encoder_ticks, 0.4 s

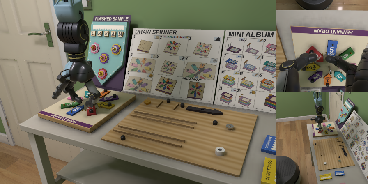R joints 8 69 4 105 -10 5 -75, 631 -26 62, 2 6 -100, 19 98 6, 22, tips 0 -26 164, 30 124 157, 0 20 160, -30 125 157. Torso joints 816. Camera -135 -589 495, 84 36 -40, 36 -93 -8
2139,2837,2098,3248,1933,2101,1191,22,0,-26,164,30,124,157,0,20,160,-30,125,157,816

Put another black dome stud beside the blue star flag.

2263,2822,2120,3220,1920,2162,1020,20,0,-23,159,30,124,157,0,20,160,-30,125,157,817
